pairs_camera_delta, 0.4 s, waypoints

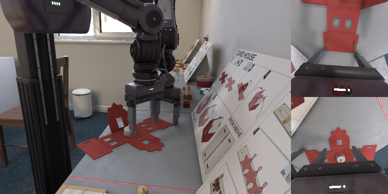R -3 75 610, -2 96 29, -72 19 -66, 81. L 69 77 781, -1 96 29, -69 -22 69, 101. Base. Camera 310, 1 -96 -29

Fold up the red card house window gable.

R: position x=+35 y=+45 z=-23 rotation rx=-0.2 ry=+0.1 rz=-0.3 | L: position x=-1 y=+2 z=+2 rotation rx=+0.1 ry=+0.0 rz=+0.0 grip=-2 | base forward=+0 left=+0 turn_left=+0.0
